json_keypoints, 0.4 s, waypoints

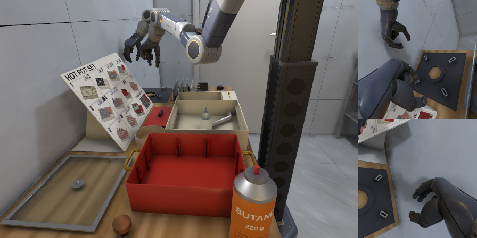R 599 -357 195, 15 -15 -98, 71 70 0, 29, tips 15 25 124, 24 69 126, 6 69 125, -10 40 66, -22 39 59. L 452 -207 193, 0 0 -100, -71 71 0, 30, tips 15 -16 124, 15 -78 125, 6 -43 74, -10 -40 66, -21 -39 60. Base. Camera 210 845 399, 11 -89 -43, -99 -10 -5
{"right": {"points": [581.6, -339.2, 312.6, 581.5, -374.0, 195.2, 616.7, -339.5, 195.3], "thumb": [14.7, 24.7, 124.2], "index": [24.0, 69.1, 125.6], "middle": [5.9, 68.9, 125.1], "ring": [-10.1, 40.0, 65.8], "little": [-21.6, 39.1, 59.5]}, "left": {"points": [452.3, -206.2, 313.5, 434.6, -188.8, 193.4, 470.0, -224.4, 193.5], "thumb": [14.8, -15.7, 124.5], "index": [14.8, -78.2, 125.3], "middle": [6.1, -43.4, 74.2], "ring": [-10.2, -40.2, 65.9], "little": [-21.5, -39.1, 59.6]}, "base": [0.0, 0.0, 0.000]}

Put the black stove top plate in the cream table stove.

{"right": {"points": [582.2, -338.8, 212.0, 582.0, -373.6, 94.5, 617.3, -339.0, 94.6], "thumb": [14.7, 24.4, 124.3], "index": [24.0, 69.3, 125.7], "middle": [5.9, 69.1, 125.1], "ring": [-10.2, 39.9, 65.7], "little": [-21.4, 39.1, 59.5]}, "left": {"points": [452.3, -205.7, 213.0, 434.5, -188.2, 93.0, 470.0, -224.0, 93.1], "thumb": [14.3, -15.1, 124.3], "index": [14.7, -78.4, 125.3], "middle": [6.1, -43.5, 74.7], "ring": [-10.3, -40.3, 65.4], "little": [-20.6, -39.1, 58.9]}, "base": [-0.1, 0.0, 0.000]}
